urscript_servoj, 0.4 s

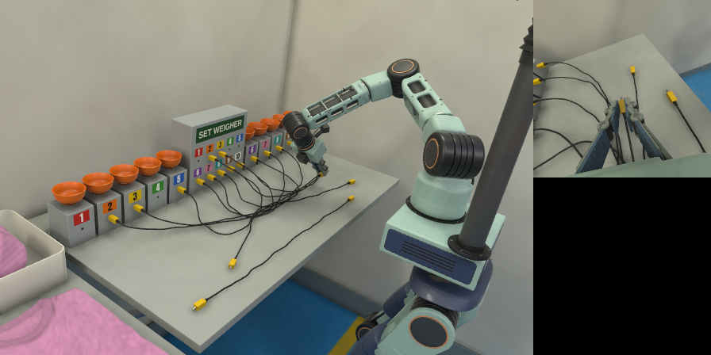R joints 52 71 64 109 -103 98 150, 472 -240 898, -7 -70 -71, -100 10 0, 13. Torso joints 390. Camera -142 1078 1518, 49 -76 -42, -81 -58 11
servoj([0.9150, 1.2438, 1.1153, 1.9025, -1.7966, 1.7125, 2.6132])
rq_move(232)
set_torso([0.390])

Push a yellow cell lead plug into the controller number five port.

servoj([0.9277, 1.1701, 1.1586, 2.0241, -1.8909, 1.6264, 2.4539])
rq_move(255)
